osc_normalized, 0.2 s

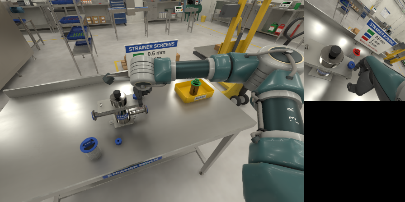R 536 -107 148, 0 0 -100, 98 -20 0, 27, tips 15 18 124, 15 76 126, 6 44 74, -10 40 66, -21 39 60. Base. Camera 133 -31 515, 70 -23 -68, -31 -95 0

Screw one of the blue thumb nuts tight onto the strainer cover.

[-0.017, 0.108, 0.000, 0.000, 0.000, 0.000, 0.49, 0.000, 0.000, 0.000, 0.005, -0.007, -0.001, 0.000, 0.000, 0.000, 0.000, 0.000, 0.000, 0.000, 0.000, 0.000, 0.000, 0.000, 0.000]
